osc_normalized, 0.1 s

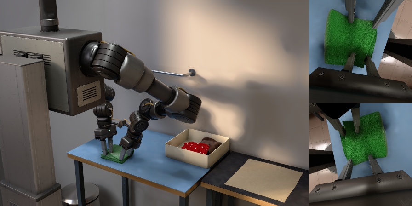R 378 -62 829, 0 41 -91, 100 0 0, 46. L 366 35 827, -9 -16 -98, -100 2 9, 32. Base. Camera -898 -1089 1640, 79 53 -32, 56 -83 -1

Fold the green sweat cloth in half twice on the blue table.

[0.000, 0.000, 0.000, 0.000, 0.000, 0.000, 0.16, 0.001, -0.001, 0.002, 0.002, 0.018, -0.004, 0.42, 0.000, 0.000, 0.000]
